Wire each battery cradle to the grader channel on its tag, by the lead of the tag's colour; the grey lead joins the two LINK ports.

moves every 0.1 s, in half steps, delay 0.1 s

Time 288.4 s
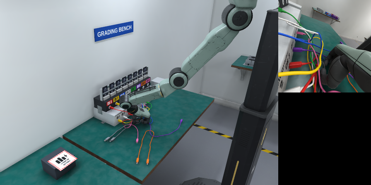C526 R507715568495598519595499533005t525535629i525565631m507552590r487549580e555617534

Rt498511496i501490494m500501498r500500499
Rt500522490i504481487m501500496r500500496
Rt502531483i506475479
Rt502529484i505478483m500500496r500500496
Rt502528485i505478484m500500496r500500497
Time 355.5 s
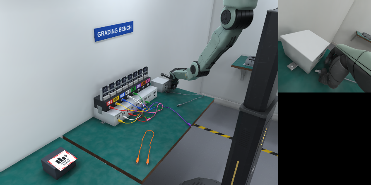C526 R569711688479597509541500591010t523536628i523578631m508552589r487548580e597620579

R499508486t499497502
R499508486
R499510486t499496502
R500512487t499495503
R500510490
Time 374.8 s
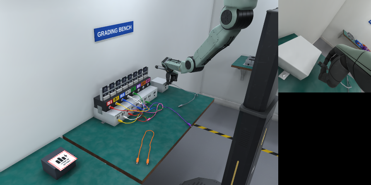C526 R571695688501600499557500582002t525540629i526567630m508554576r487552567e589614585

R500516500e502518496
R500532500t500508496e502538496
R499544498e500546497
R498544501e500544500
R498538501e502542499
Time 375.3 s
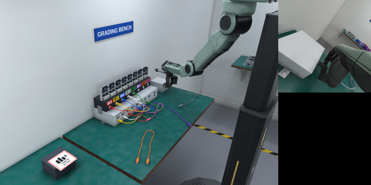C526 R571703688501600499557500582002t525539629i526567630m508554576r487552567e589620585

R500526500e502530499
hold
hold
hold
hold
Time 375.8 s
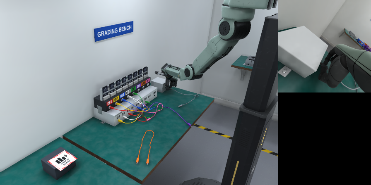C526 R571708688501600499557500582002t525539629i526567630m508554576r487552567e589627585

R512502493
R522504486
R518504487
hold
hold
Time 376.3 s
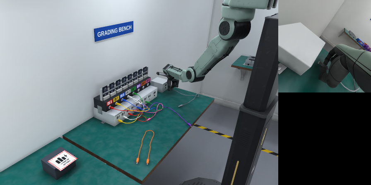C526 R575708686501600499557500582002t525539629i526567630m508554576r487552567e592629582

hold
hold
R489498506502504499500t499509496
R480498510502510499500
R478498511500510500500
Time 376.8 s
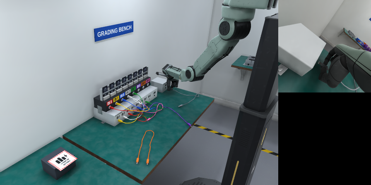C526 R573708687502600500559499581002t524540629i526567630m508554576r487552567e591629583

R486500508500508500500
R494500505
R497498502
hold
hold
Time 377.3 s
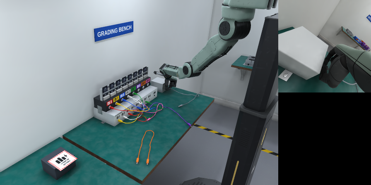C526 R570708688502600500563499578002t523540629i526567631m508554576r487552567e587624588

hold
hold
R500500500
hold
hold
R500500503
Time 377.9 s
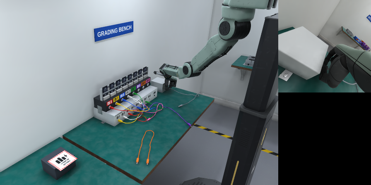C526 R570708688502600500563499578002t523540629i526568631m508554576r487552567e587624588

R501500504
R501500504
R500500503
R497498502
R495498504
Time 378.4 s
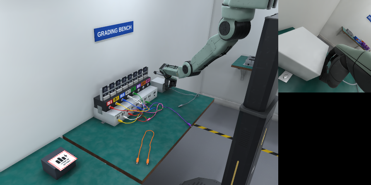C526 R570708689502600500563499578002t523540629i526568631m508554576r487552567e586622589

R494500505
R494500502
hold
hold
hold
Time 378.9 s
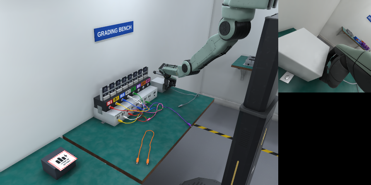C526 R569708690502600500563499578001t523540629i526568631m508554576r487552567e586621590

hold
hold
hold
hold
R497502502497502502500t503509496i501491495
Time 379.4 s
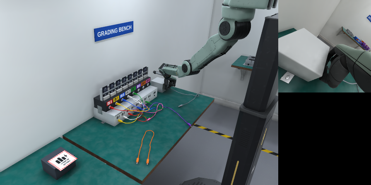C526 R569708690502600500563499578001t523540629i526568631m508554576r487552567e586621590

R495502504494502505500t503510495i501490494
R495500504490500507500
R495500504492500506500
R494500505500500500500
R492498503510500493500t503511495
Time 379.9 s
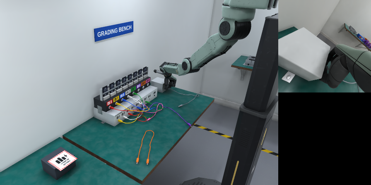C526 R568708690498600494563506577002t523539628i525567630m508554576r487552567e586619593

R493498500514500489500
R493500500514500489500
R494498502511500492500
R495498504508500494500
R495500504500500500500
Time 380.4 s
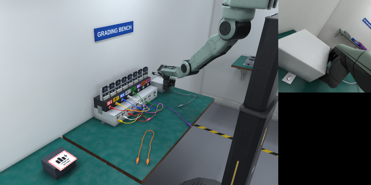C526 R568708690505600505563492577002t523539628i525568630m508554576r487552567e584621589

R495500504492500506500
R498500504490500507500
R498498504492498506500
hold
R497498502497500500500
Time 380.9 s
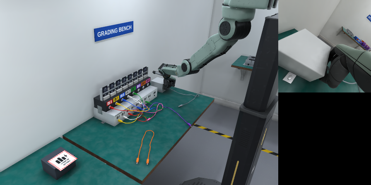C526 R568708690501600500563499578002t523539628i525567630m508554576r487552567e585620591

hold
hold
hold
R497500502501500504500t502514494i502488493m500500501r500500501
R497500502500500507500t503523488i504480487r500499502
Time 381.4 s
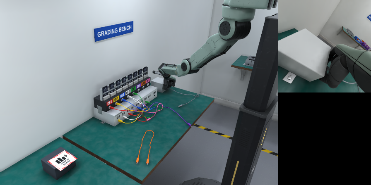C526 R568708690501600499563500578002t523539628i525567630m508554576r487552567e584619591

R495500504498500507500t504529483i506475481r500499501
R494500505492500506500i506474480
R494500505490500507500t505530481i507473480m500500499
R492500506492500506500r500501499
R492500506502500499500
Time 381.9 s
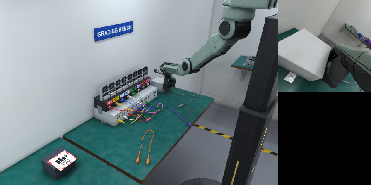C526 R567709690495600495563507577001t523540629i525568630m508554576r487551568e586619592

R491498504511500492500
R489498506516500488500
R489498506516500488500
R492500503513500490500
R494498505510500493500
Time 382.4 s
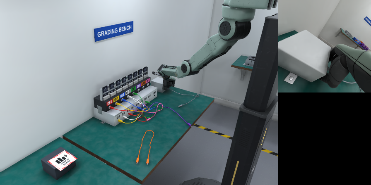C526 R567708691503600506563493577001t523540629i524568631m508554576r487552567e584621589

R494498505500500500500i507472478
R494500505490500507500
R495500506487500510500
R494498505490498507500
hold
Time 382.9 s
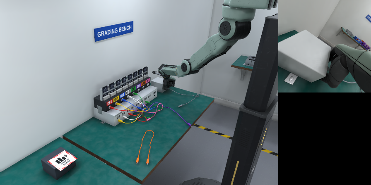C526 R567708691500600502563499577001t522540629i524568631m508554576r487552567e584620591

R494500505498500501500
hold
hold
R497500502
R499500498t504524487i505478485
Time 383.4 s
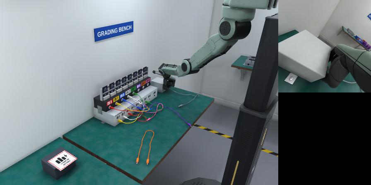C526 R567708691499600501563500578001t522540629i524568631m508554576r487552567e585620591

Rt501509496i502492496
Rt500499500i500499500
Ri500501500
Rt500499500
Rt500499500i500501500
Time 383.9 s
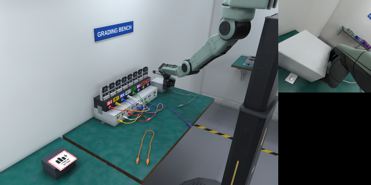C526 R567708690499600501563500578003t522539629i524569632m508554576r487552567e585621590

Rt500497499i499503499
Rt501494500i499508499m500499504r500498503
Rt500496500i499507499m500498508r500497507
Rt499500500i500503500m500498509r500497508
R503500500t500503500m499500508r500499507
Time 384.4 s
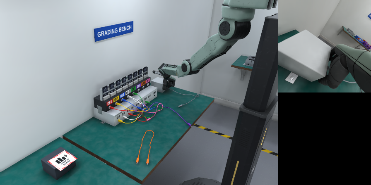C526 R567708690499600501563500578011t523534629i523577631m508552582r487549573e585621590

R506500498502500503500i500499500m499501505r500500505
R510502493507502510500t500501500m500501503r500500503
R515502486512502513500
R516500485515502516500m500500501r500500501
R516502488512502516500m500500501
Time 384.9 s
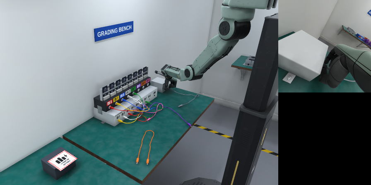C526 R569709689491599507564500577008t522537629i523576631m508552589r487549579e589627584

R513502490510502513500i500498500
R506502495508500507500t500504500i501495500
Ri501495500
R500500500500500500500i501495500
Rt500502500i500495500
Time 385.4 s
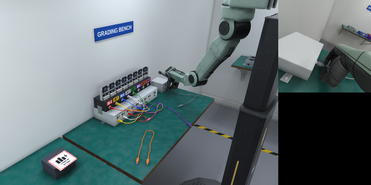C526 R571709687484598514564500577003t522540629i524572631m508552589r487549580e595634576

Rt500502500i500495500
Rt500503500i500495500
Rt501504497i501496497
Rt502511493i503490493m500500497r500500497
Rt502513492i503488492m500500496r500500496
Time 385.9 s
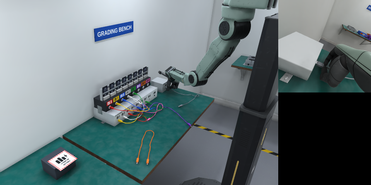C526 R571709687484598514564500576000t522541629i525567631m508552589r487549580e595634576

Rt502515492i502486491m500500496
R492498503t502517490i501483489m500500496r500500497
R488498507t502520488i500481487m500500496r500500497
R483498510t503523486i501478485m500500496r500500497
R481500512t506526484i504476483m500500496r500501497
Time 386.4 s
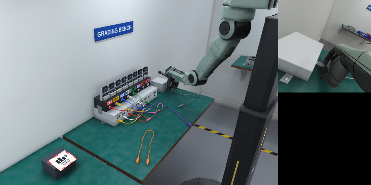C526 R570709688484598513565500576000t520542629i526568631m508552582r487549574e594633576

R480498513t507528481i505474480m500500496r500501497
R480494513i506474480m500500497r500501497
R478494511t507528481m500501497r500501497
R477494510
R476496508m500501499r500501498
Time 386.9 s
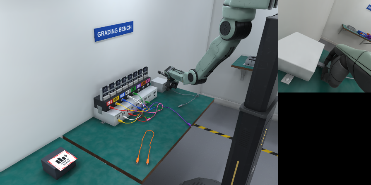C526 R570709688484598513565500576000t519543629i524568631m508553576r487550569e593632578

R479500506
R484500505
R485498506
hold
hold
R491498502
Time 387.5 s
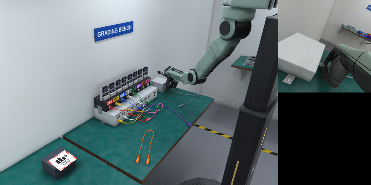C526 R569709689484598514565500576000t519543629i524568631m508554576r487551567e593632578

R496498498t506521487i505479486
R498500497t502508496i502492496
Rt499500500i500501500
Rt499499500
hold
